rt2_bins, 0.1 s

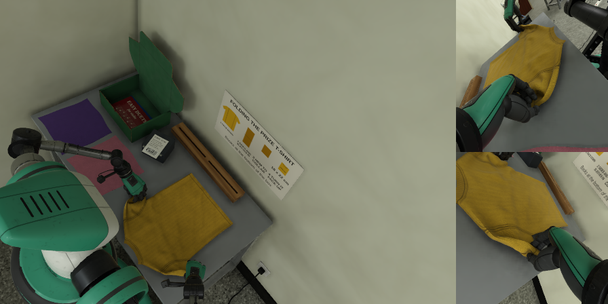R 327 -221 24, 0 -1 -100, 73 69 0, 0, tips 15 45 122, 20 58 125, 4 55 124, -13 53 122, -27 55 109. L 339 200 16, 0 0 -100, -18 98 0, 12, tips 15 -33 124, 21 -60 125, 4 -60 125, -13 -61 122, -28 -63 110. Base. Camera -28 -422 1534, 48 31 -82, 74 -64 19

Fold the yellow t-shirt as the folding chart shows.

0 128 128 128 128 128 128 255 128 128 128 128 128 128 128 128 128 128 128 128 128 128 128 127 129 129 128 128 132 223 128 128 128 128 128 128 128 128 128 128 128 128 128 128 128 128 128 128
